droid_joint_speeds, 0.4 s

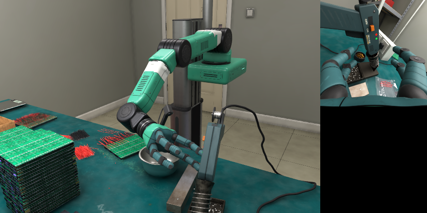R joints 90 85 44 98 70 -67, 297 -732 147, 93 -34 -12, -25 -86 45, 89, tips 19 -53 147, 18 53 147, -18 53 147, -18 -53 147. Torso joints 806. Camera 560 -1223 478, -53 78 -33, 83 56 -3

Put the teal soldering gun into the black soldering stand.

[0.17, -0.12, 0.16, -0.10, 0.14, -0.02, 0.29, 0.000, 0.000, 0.000, 0.000, 0.000, 0.000, 0.000, 0.000, 0.000, 0.000, 0.000, 0.000, 0.000]
